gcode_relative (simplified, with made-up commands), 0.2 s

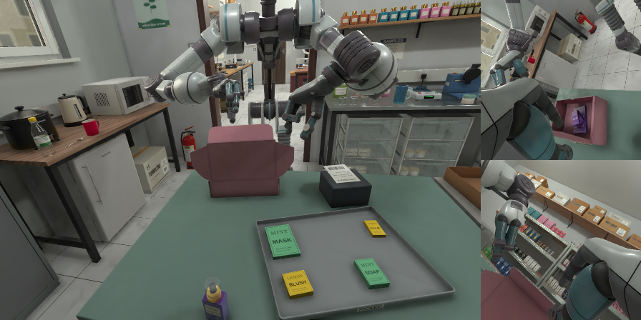R 645 -126 274, 75 15 -65, 59 31 75, 20, tips 21 30 153, 22 86 155, 9 54 92. L 716 76 228, 30 -29 -91, 69 72 -1, 20, tips 21 -30 154, 23 -86 155, 9 -55 93. Base. Camera 1409 -10 479, -89 -12 -45, -10 99 -7

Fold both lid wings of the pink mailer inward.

T1 G91 G1 X3.8 Y-13.3 Z1.8 A-3.9 B-0.4 C6.8 S20.1
